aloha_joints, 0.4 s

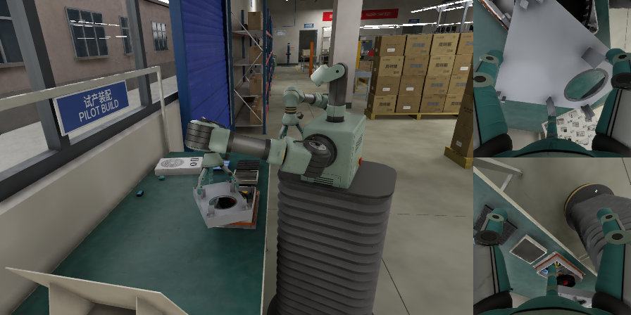R joints 103 75 -82 133 -119 128 65, 325 -343 1044, 0 0 -100, -63 78 0, 142, tips 0 -82 147, 71 41 146, -71 41 146. L joints 108 32 -112 102 -106 108 -131, 449 194 977, -19 17 -97, -93 -34 13, 142, tips 0 91 141, 74 -42 143, -78 -45 141. Torso joints 358. Base. Camera -200 1107 1545, 48 -80 -36, -87 -50 -3
[1.889, 0.564, -1.959, 1.786, -1.845, 1.879, -2.280, 1.00, 0.000, 0.091, 0.141, 0.074, -0.042, 0.143, -0.078, -0.045, 0.141, 1.798, 1.312, -1.435, 2.320, -2.082, 2.228, 1.139, 1.00, 0.000, -0.082, 0.147, 0.071, 0.041, 0.146, -0.071, 0.041, 0.146, 0.358, 0.000, 0.000, 0.000]

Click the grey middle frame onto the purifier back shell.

[1.863, 0.228, -1.901, 1.672, -1.818, 1.855, -2.401, 1.00, 0.000, 0.073, 0.147, 0.052, -0.030, 0.150, -0.056, -0.027, 0.149, 1.798, 1.313, -1.434, 2.321, -2.080, 2.227, 1.139, 1.00, 0.000, -0.082, 0.146, 0.071, 0.041, 0.146, -0.071, 0.041, 0.146, 0.358, 0.000, 0.000, 0.000]
